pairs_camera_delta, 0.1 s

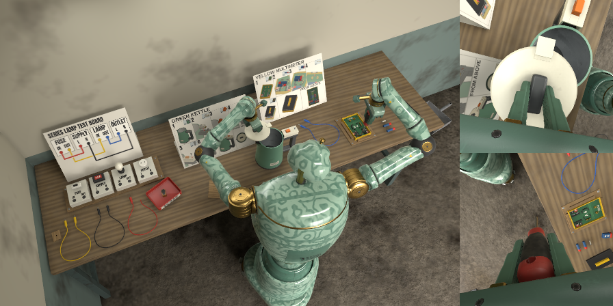R 620 -156 1762, 3 52 86, -14 -84 52, 32. L 136 -124 1935, 31 40 86, 40 77 -50, 19. Base. Camera 1862, -3 -52 -85

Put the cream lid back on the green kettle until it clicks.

R: position x=+0 y=+0 z=-1 rotation rx=+0.0 ry=-0.1 rz=+0.0 grip=-32 | L: position x=+35 y=-18 z=+9 rotation rx=+0.8 ry=+1.5 rz=+2.6 grip=-19 | base forward=+0 left=+0 turn_left=+0.0
